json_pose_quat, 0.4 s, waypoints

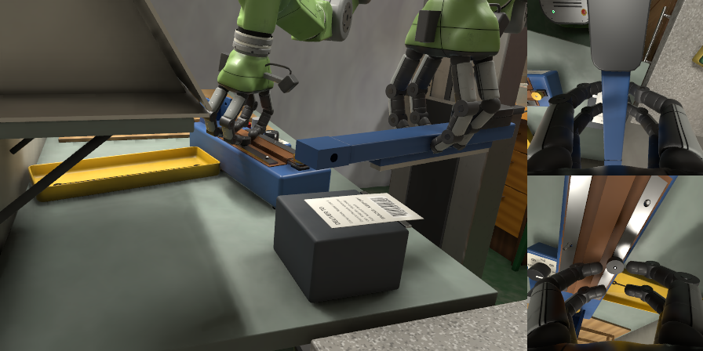R 563 66 74, 7 -15 -99, 90 43 0, 29, tips 18 -23 131, 18 22 130, -18 21 130, -18 -21 130. L 482 396 160, 0 0 -100, 1 100 0, 29, tips 18 22 146, 18 -23 146, -18 -23 146, -18 22 146. Base. Camera 926 732 292, -50 -79 -35, -85 52 5
{"right": {"position": [0.563, 0.066, 0.074], "rotation": [0.073, 0.533, 0.842, -0.046], "gripper": 0.029, "thumb": [0.018, -0.023, 0.131], "index": [0.018, 0.022, 0.130], "middle": [-0.018, 0.021, 0.130], "ring": [-0.018, -0.021, 0.130]}, "left": {"position": [0.482, 0.396, 0.160], "rotation": [0.001, 0.004, 1.000, -0.001], "gripper": 0.029, "thumb": [0.018, 0.022, 0.146], "index": [0.018, -0.023, 0.146], "middle": [-0.018, -0.023, 0.146], "ring": [-0.018, 0.022, 0.146]}, "base": [0.000, 0.000, 0.000]}

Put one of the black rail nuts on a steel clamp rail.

{"right": {"position": [0.573, 0.079, 0.075], "rotation": [0.084, 0.072, 0.994, -0.007], "gripper": 0.028, "thumb": [0.018, -0.022, 0.131], "middle": [-0.018, 0.021, 0.131]}, "left": {"position": [0.483, 0.396, 0.161], "gripper": 0.014, "thumb": [0.018, -0.011, 0.129], "index": [0.019, 0.023, 0.118], "middle": [-0.017, 0.023, 0.118], "ring": [-0.017, -0.024, 0.118]}}
